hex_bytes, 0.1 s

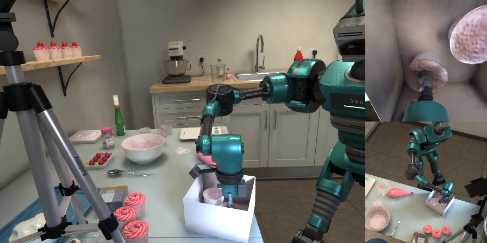R 96 433 557, 0 100 0, 13 0 99, 0. Camera 477, -2 30 95, 100 7 0

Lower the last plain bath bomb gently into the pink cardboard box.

800800800800800800000
